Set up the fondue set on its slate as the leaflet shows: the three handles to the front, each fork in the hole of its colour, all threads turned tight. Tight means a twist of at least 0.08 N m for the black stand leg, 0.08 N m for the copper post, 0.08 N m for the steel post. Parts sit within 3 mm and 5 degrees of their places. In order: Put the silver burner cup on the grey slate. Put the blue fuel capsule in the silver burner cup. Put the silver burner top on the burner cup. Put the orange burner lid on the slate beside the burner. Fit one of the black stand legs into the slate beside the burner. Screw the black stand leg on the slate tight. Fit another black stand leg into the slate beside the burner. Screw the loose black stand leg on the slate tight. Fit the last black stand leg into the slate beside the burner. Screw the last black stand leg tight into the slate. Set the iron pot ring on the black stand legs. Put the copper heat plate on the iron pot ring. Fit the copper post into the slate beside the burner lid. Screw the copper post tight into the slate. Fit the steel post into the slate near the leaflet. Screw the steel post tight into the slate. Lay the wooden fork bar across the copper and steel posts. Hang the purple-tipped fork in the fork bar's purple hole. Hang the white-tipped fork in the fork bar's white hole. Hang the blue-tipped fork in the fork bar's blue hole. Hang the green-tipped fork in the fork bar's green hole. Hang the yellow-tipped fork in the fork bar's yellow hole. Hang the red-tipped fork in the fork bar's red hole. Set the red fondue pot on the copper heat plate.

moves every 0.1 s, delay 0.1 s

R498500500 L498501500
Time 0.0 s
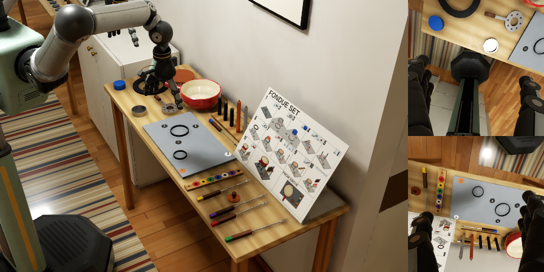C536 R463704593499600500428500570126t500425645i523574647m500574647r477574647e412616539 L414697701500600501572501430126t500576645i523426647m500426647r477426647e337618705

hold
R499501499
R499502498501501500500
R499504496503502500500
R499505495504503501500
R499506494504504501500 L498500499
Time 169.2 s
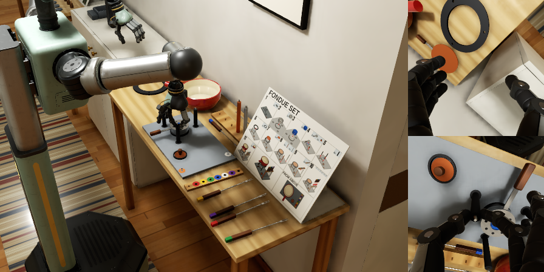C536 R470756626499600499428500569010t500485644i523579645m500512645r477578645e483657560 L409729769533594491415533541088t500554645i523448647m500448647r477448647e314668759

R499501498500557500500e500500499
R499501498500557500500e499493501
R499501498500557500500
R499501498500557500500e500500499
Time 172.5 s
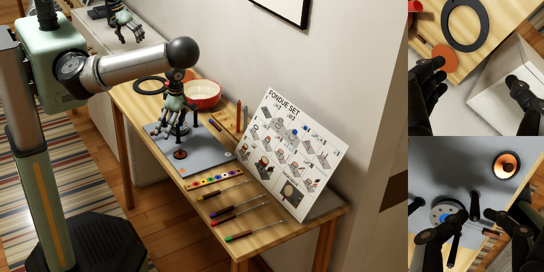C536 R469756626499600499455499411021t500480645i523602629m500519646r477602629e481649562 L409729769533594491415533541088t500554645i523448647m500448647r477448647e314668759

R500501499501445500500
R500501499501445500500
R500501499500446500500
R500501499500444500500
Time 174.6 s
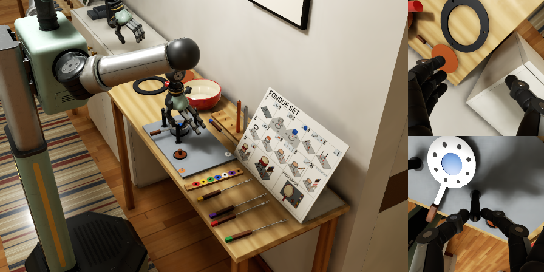C536 R470756626500600499585500448015t500482645i523602629m500514647r477602629e482650562 L409729769533594491415533541088t500554645i523448647m500448647r477448647e314668759

R499501499500555500500t500517493i500495504m500478489r500495504
R499501499501555500500t500522490i500494505m500471483r500494505
R499501499501555500500i500494505m500472484r500494505e500503499
R499500499500555500500i500494505m500471484r500494505
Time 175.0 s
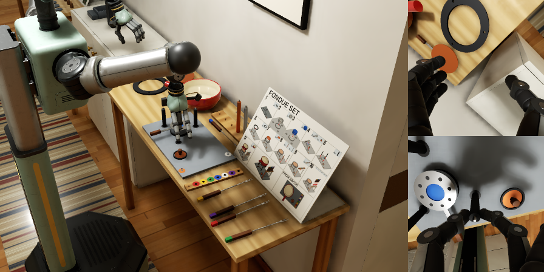C536 R470756626499600500521500402010t500484644i523599632m500511646r477599632e482653561 L409729769533594491415533541088t500554645i523448647m500448647r477448647e314668759

R499500499500555500500i500493505r500493505
R500500499500554500500i500493505r500493504
R500500499500556500500i500493504r500493504e501502499
R500500499500555500500i500493504r500493504
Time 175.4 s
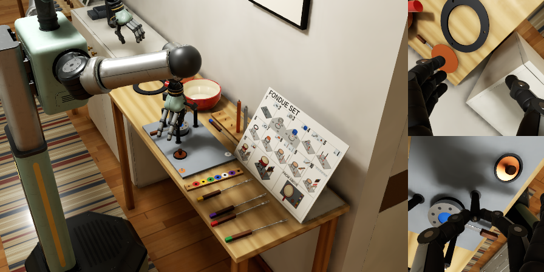C536 R470756626499600500451500413010t500484644i523592637m500511646r477592637e483655560 L409729769533594491415533541088t500554645i523448647m500448647r477448647e314668759

R500501499500555500500i500493504r500493504
R500501499500555500500i500493504r500493504e501503498
R500500498500555500500i500493504r500494503
R500500498500555500500r500495503
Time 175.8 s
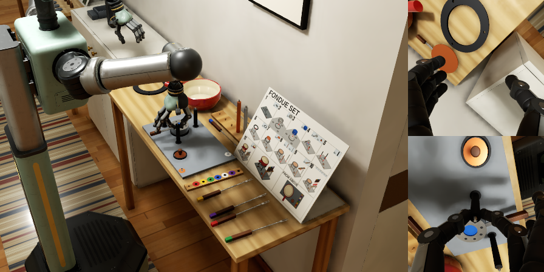C536 R469756626499600500401499488010t500484644i523583642m500512646r477583642e483657560 L409729769533594491415533541088t500554645i523448647m500448647r477448647e314667759

R500501498500554500500e500501500
R500501498500555500500e498491503
R500500498500553500500e498490503
R500500498500543500500
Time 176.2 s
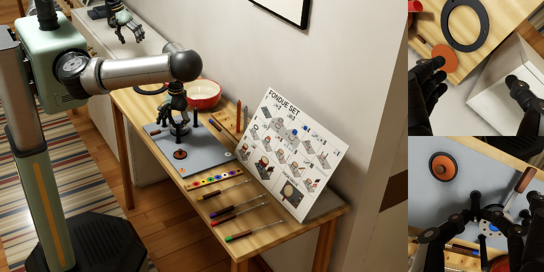C536 R470756626499600500424500565009t500485644i523579645m500512646r477579645e483657560 L409729769533594491415533541088t500554645i523448647m500448647r477448647e314668759

R500501498500532500500
R500500498500526500500
R500500498500523500500
R500501498500523500500e499498502
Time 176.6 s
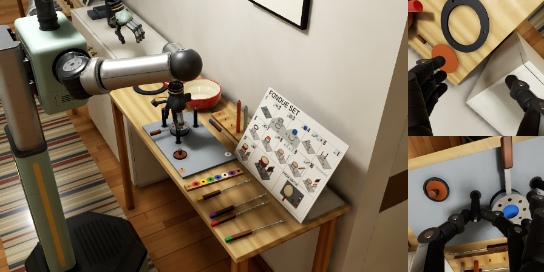C536 R470756626499600500464500593010t500485644i523578645m500512646r477578645e483658560 L409729769533594491415533541088t500554645i523448647m500448647r477448647e314668759

R500501498500524500500
R500500498500523500500
R500500498500523500500
R500501498500523500500
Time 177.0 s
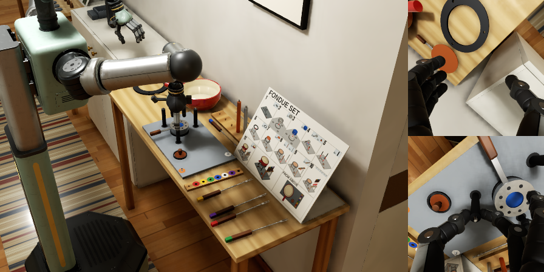C536 R470756626499600500502500600010t500485644i523578645m500512646r477578645e483658560 L409729769533594491415533541088t500554645i523448647m500448647r477448647e314668759

R500500498500521500500
R500500498500513500500
hold
R499500498500501500500
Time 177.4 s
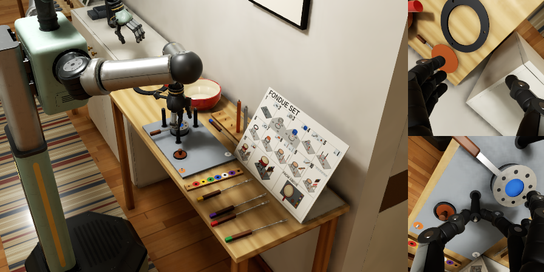C536 R470756626499600500530500595010t500485644i523578645m500512646r477578645e483659559 L409729769533594491415533541088t500554645i523448647m500448647r477448647e314668759

hold
hold
R500500498500508500500t500521490m500469482e498488504
R500500498500516500500t500522489m500468481e497485506
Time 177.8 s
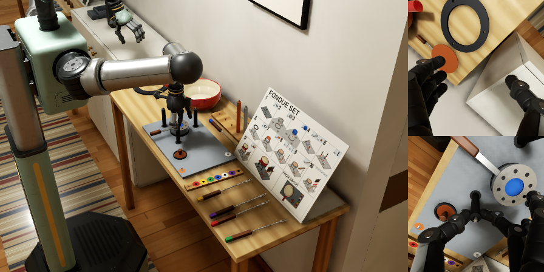C536 R470756626499600500531500595010t500485644i523578645m500512646r477578645e483659559 L409729769533594491415533541088t500554645i523448647m500448647r477448647e314668759

R499501498500520500500m500467480
R499500498500519500500
R500500498500512500500
hold
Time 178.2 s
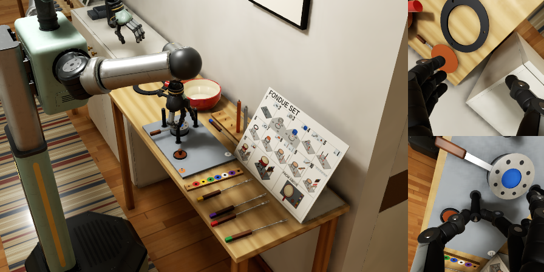C536 R470756626500600500555500584009t500485644i523578645m500512646r477578645e483656560 L409729769533594491415533541088t500554645i523448647m500448647r477448647e314668759

hold
Rt500517492m500474486
R499499499t500506498m500491497
Rt500499500m500500501
Rm500501500
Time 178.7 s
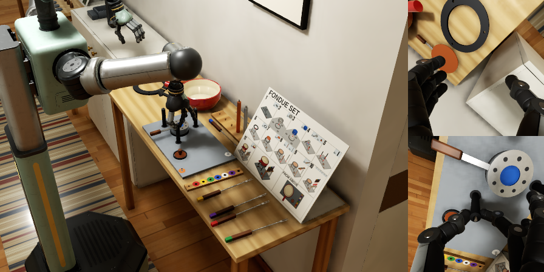C536 R470756626500600500558500582010t500484644i523578645m500512646r477578645e483656560 L409729769533594491415533541088t500554645i523448647m500448647r477448647e314668759

hold
R500499499t500499500m500500499
R500491499t500497500m500502499
R500483498t500494500i500508496m500506499r500508496
